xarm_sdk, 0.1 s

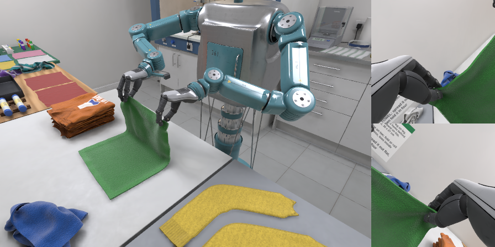R 580 -115 999, 57 9 -81, 80 13 58, 0, tips 14 36 125, 21 50 125, 4 49 126. L 582 108 998, 57 -9 -81, -80 13 -58, 0, tips 14 -36 125, 22 -49 125, 4 -49 126. Base. Camera 929 590 1364, -58 -61 -54, -72 69 0
right.set_servo_cartesian([580.3, -115.0, 998.8, 144.6, 0.1, 99.1])
right.set_gripper_position(0)
right.move_thumb(14.3, 36.4, 124.9)
right.move_index(20.9, 49.8, 125.5)
right.move_middle(4.0, 49.3, 126.2)
left.set_servo_cartesian([581.7, 108.2, 998.3, -144.5, 0.0, -99.4])
left.set_gripper_position(0)
left.move_thumb(14.4, -35.9, 125.1)
left.move_index(21.8, -49.4, 125.4)
left.move_middle(3.8, -49.3, 125.6)
base.move(0.0, 0.0, 0.0)

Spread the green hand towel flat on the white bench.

right.set_servo_cartesian([557.5, -115.4, 975.7, 145.3, 0.0, 99.6])
right.move_thumb(16.4, 51.0, 120.1)
right.move_index(19.9, 40.8, 122.4)
right.move_middle(4.1, 45.2, 123.7)
left.set_servo_cartesian([559.6, 108.3, 975.1, -145.2, -0.1, -99.9])
left.move_thumb(16.2, -50.4, 120.5)
left.move_index(20.5, -39.7, 121.5)
left.move_middle(4.3, -45.5, 123.7)
